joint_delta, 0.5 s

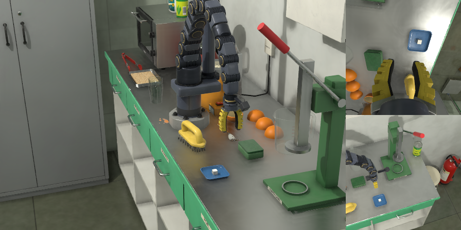R joints -3 12 2 25 -5 14 4, 422 12 1051, 5 0 -100, 0 -100 0, 36. Camera 1966 -631 1834, -88 25 -41, 29 96 -3

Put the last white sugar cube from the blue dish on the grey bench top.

R569542517501455449442491
